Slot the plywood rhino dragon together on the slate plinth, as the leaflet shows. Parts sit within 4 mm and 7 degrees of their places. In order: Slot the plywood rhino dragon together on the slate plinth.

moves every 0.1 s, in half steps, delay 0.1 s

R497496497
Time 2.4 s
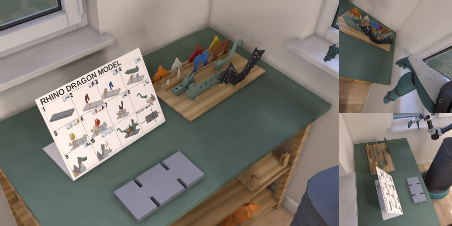C544 R654721539500600500460500592096t515488623i521606624m504606625r487607622l472604602e675736473

B500499503
B501497510
B503494519
B505492529
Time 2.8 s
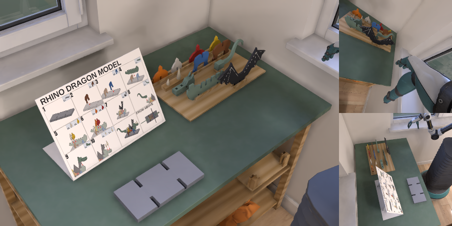C544 R651721540500600500457500590096t515488623i521606624m504606625r487607622l472604602e674736475

B506489538
B507486547
R499498498 B508484555
B510482562
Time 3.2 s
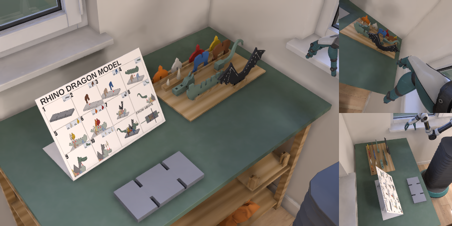C544 R638721544500600500447500585096t515488623i521606624m504606625r487607622l472604602e670736481

B511481568
B512479573
B512478576
B513478579
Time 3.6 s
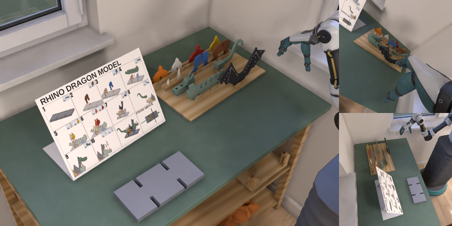C544 R610721548500600500429500570096t515488623i521606624m504606625r487607622l472604602e655736495

B513478581
B513477581
B512477579
B512477578
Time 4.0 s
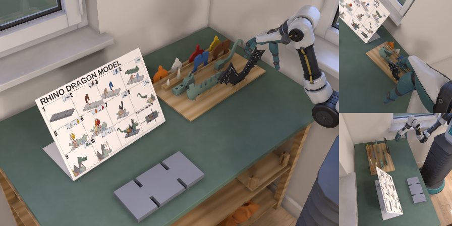C544 R582721545500600500414500550096t515488623i521606624m504606625r487607622l472604602e637736504

B512479574
B512480570
B510482565
B509484558
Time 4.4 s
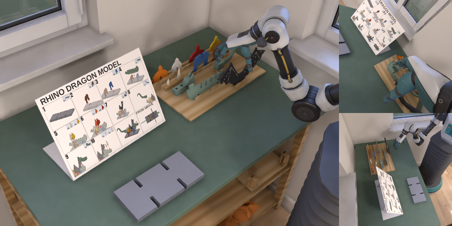C544 R558721537500600500405500531096t515488623i521606624m504606625r487607622l472604602e621736508

B508486551
B506487542
B505490533
B504493523
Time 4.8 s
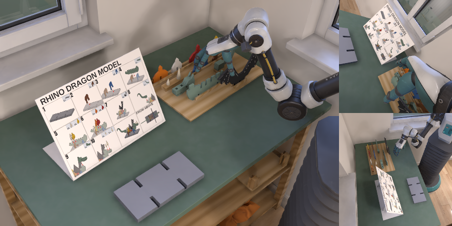C544 R545721530500600500402500519096t515488623i521606624m504606625r487607622l472604602e613736509

B502496514
hold
hold
hold
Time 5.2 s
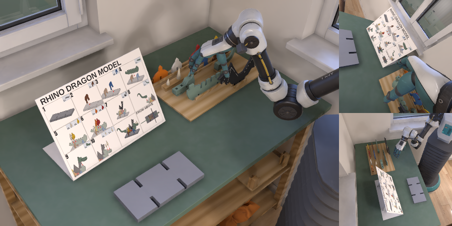C544 R542721528500600500401500516096t515488623i521606624m504606625r487607622l472604602e609736510

hold
hold
hold
Rr500497501
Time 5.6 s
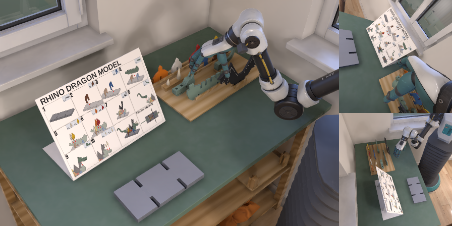C544 R542721528500600500401500516096t515488623i521606624m504606625r487607622l472604602e609736510

Ri501500500m501500500r500476499l501488505
Ri502500500m502500500r501442481l505457504
Ri502500500r502442455l507438480
Rr503465451l505452456
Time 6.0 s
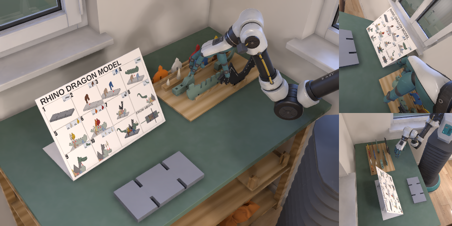C544 R542721528500600500401500516096t515488623i523605624m506606625r489549600l476558604e609736510

Rl502480459
Rl500499478
Rl500501493
R502494499t500508501i500489501m500492500r500501496l501501496
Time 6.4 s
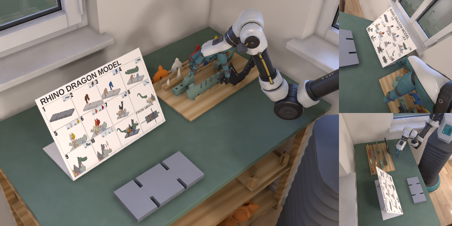C544 R542721528500600500401500516096t515488623i523606624m506606625r490539570l478538562e609736510

R504492505t500512501i500485501m500488500
R507490518500504500500t500514501i501487500m500488500
R512490537500508500500t500512500i501489500m500488500r500500499
R516494557500510500500t500513500i500488500m500488500
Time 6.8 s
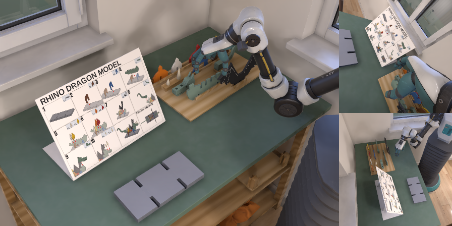C544 R543720532500600500402500519071t515503624i524588625m506592625r490540567l479539559e611735516

R521502576500514500500t500513500i500488500m500488500
R524508589500516500500t500512500i500488500m500488500
R525512593501516502500t500510500i500488500m501488500
R525514593501516502500t500509500i500488500m501488500
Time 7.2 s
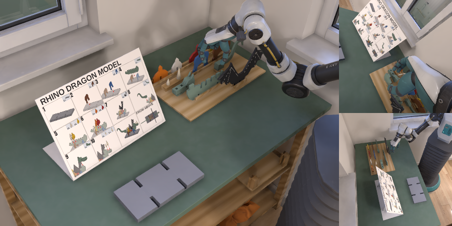C544 R547722550500600500404500529040t515518624i524572626m506576625r490540566l479539559e626730539

R526516595500518500500t500509500i500494500m500488500
R524518595500518500500t500509500i500495500m500495500
R524520595501518502500t500504500m500496500
R524520595501518502500i500499500m500499500
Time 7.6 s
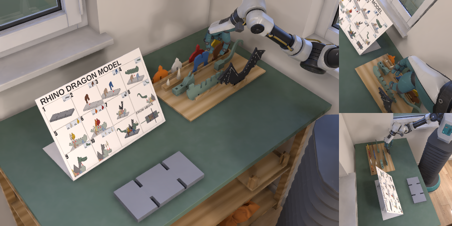C544 R551726568501600500408501539022t515528625i524564626m506566626r490540566l479539559e640722553

R524522595501518502500t500504499i499497499m500496499r500500499
R524524595501518502500t500501500i500499500m500499500
R524526595501516502500t500506498i500497499m500497499r500500499l500500499
R524526595500516500500t500500501i500501500m500501500r500500501l500500501
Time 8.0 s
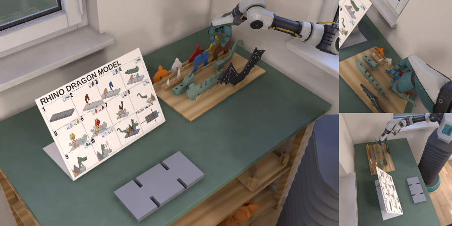C544 R557732591500600500414500552016t515531624i524562625m506563625r490540566l479539559e655706564

R524528595500518500500t500499500m500501500l500500501
R522530593503518500500t500498501
R524532592503516500500
R523536587500516500500r500500499
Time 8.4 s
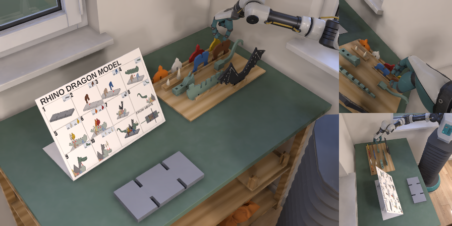C544 R562739612500600500421500562018t515530625i523563625m507564625r490540567l479539560e654705565

R522538586500516500500
R521542582503514500500
R519542573503512500500
R515540555502510499500
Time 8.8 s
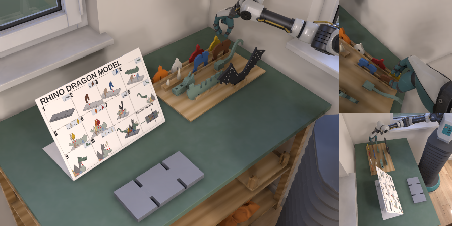C544 R565747628500600500427500569018t515530625i523563625m507564625r490540566l479539560e649709563

R511536538502508499500
R505530522503506500500
R502522509
R503514503
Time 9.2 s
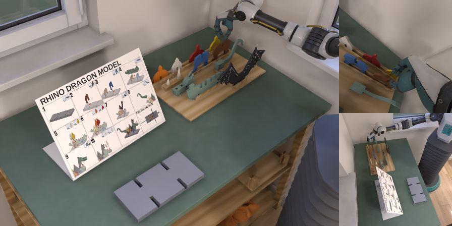C544 R567755636500600500431500573018t515530625i523563625m507564625r490540566l479539560e641711560

hold
R502498496
hold
hold
hold
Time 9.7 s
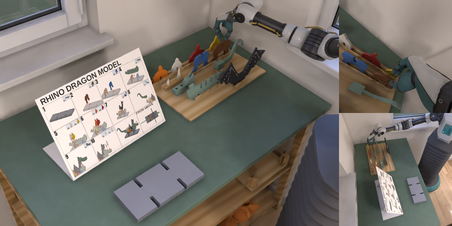C544 R567756636500600501431500573018t515530625i523563625m507564625r490540566l479539560e640712560

hold
R502494496
R502492493
R502492493
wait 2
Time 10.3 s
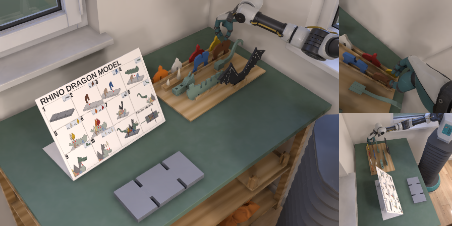C544 R567756636500600501431499573018t515530625i523563625m507564625r490540566l479539560e640712560

R504502499
R506510501
R506522501499502498500
R503532500
R502538499
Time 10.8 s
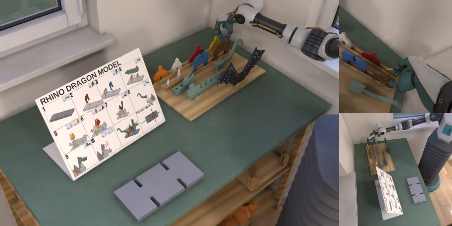C544 R568760636500600500432500573018t515530625i523563625m507564625r490540566l479539560e638713559

R502538496
R502530496
R502524496501500502500
R502516496
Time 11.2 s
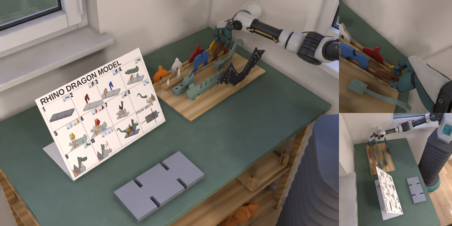C544 R568768637501600500432501573018t515530625i523563625m507564625r490540566l479539560e636715557

R503510497
hold
hold
hold
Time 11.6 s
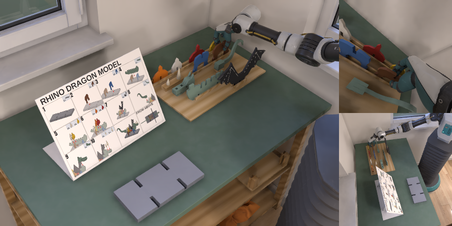C544 R568770637500600500432500573018t515530625i523563625m507564625r490540566l479539560e635715556

Rt500506499i500496500m500495500
hold
Rt500505500i500496500m500495500
Rt500503500i500496500m500495500
Rt500503500i500496500m500495500
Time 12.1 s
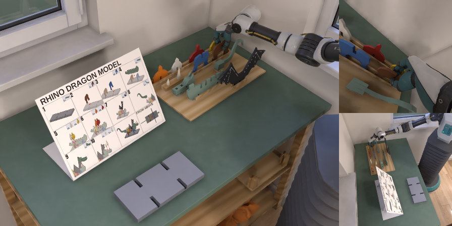C544 R568770637500600500432500573008t515536624i523559625m507558625r490540566l479539560e635715556

Rt499500500i500496500m500497500
Rt500499500i500495500m500501500
Rt500504499i500499500m500498499r500500499l500500499
Rt501505499r500500498l500500498
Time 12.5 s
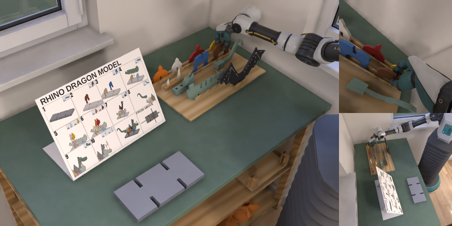C544 R568770637500600500432500573006t515534625i524555626m507556626r490540566l479539560e635715556

Rt501506499m500497499r500500498
Rt500504499r500501498l500501498
hold
hold
R502488496
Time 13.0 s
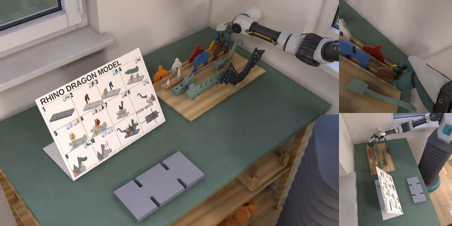C544 R568770637500600500432500573005t515536625i524556626m507556625r490541563l478540557e635715556

R502478496
R502464496
R503454495
R501440492500498500500
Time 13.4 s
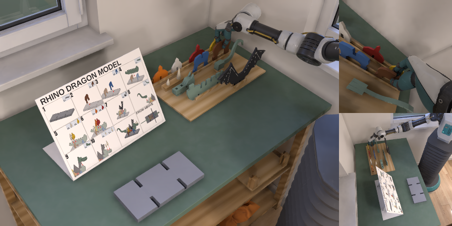C544 R568766637500600500432500573005t515536625i524556626m507556625r490541563l478540557e638714558

R499430483500496500500
R494418464500490500500
R489416442498484501500
R482426422498478501500t501504499i499498499r500500499
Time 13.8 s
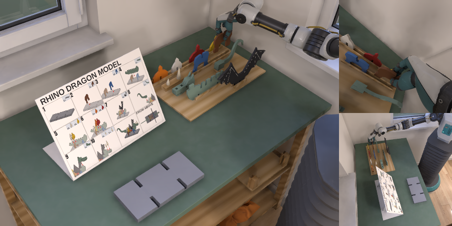C544 R567754633500600500429500571005t515536625i524556626m507556625r490541563l478540557e643711561

R476440405500474500500
R475456394499470498500
R473466392497470500500
R472474391497470500500
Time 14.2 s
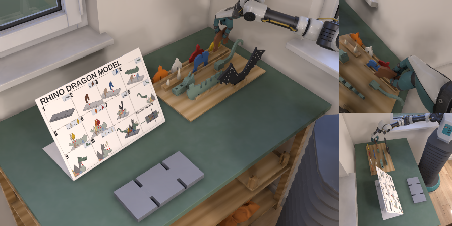C544 R562741612500600501416500555005t516536625i523556626m507555625r490541562l478540557e655704565

R472480391498470501500
R473484398498470501500
R476488408498472501500
R479490424500478500500
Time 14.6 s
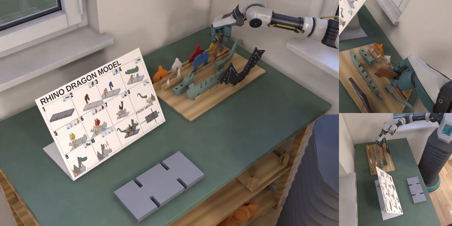C544 R557738593500600500408500539005t516536625i523556626m507555625r490541562l478540557e657705565

R484492440500484500500
R490492459497488500500
R494492474
R497492487500496500500
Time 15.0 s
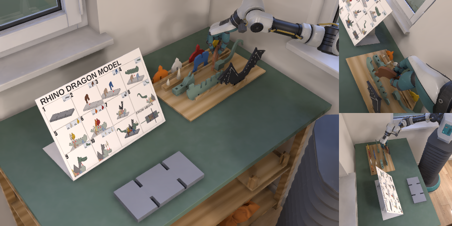C544 R553736580500600500403500525005t516536625i523556626m507555625r490541562l478540557e653710562

hold
R500496497500500500500
hold
hold
hold
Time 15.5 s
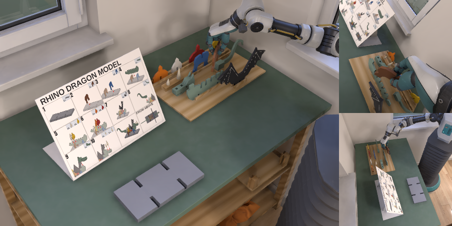C544 R553736579500600500403500525005t516536625i523556626m507555625r490541562l478540557e653711562

Rt499504499i500498499m499499500
R499498498
hold
hold
hold
